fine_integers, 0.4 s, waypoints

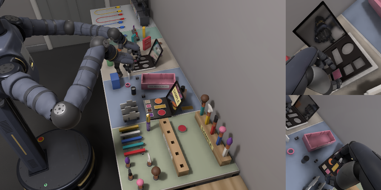R 530 -240 1039, 0 0 -100, 99 17 0, 16, tips 15 25 124, 15 69 126, 7 44 74, -10 40 66, -22 40 59. L 686 82 852, 2 0 -100, -99 14 -2, 15, tips 15 -26 124, 15 -67 125, 7 -45 63, -10 -43 56, -22 -42 51. Base. Camera 309 -1076 1735, 24 67 -70, 93 -37 -4
53003,-24040,103943,20239,24027,47,1619,1487,2506,12425,1506,6857,12574,657,4394,7401,-968,3995,6568,-2157,3951,5935,68647,8235,85161,-20533,23554,-127,1483,1501,-2628,12419,1545,-6731,12545,651,-4490,6311,-1009,-4347,5562,-2197,-4198,5061,0,0,0

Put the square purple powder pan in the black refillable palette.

53006,-24036,103941,20239,24027,46,1633,1503,2516,12428,1512,6764,12559,652,4403,7420,-971,3987,6565,-2139,3954,5944,68788,8297,87619,-20123,23911,-122,2169,1499,-2117,12417,1545,-7249,12545,653,-4411,7257,-996,-4016,6400,-2090,-3878,5828,0,0,0
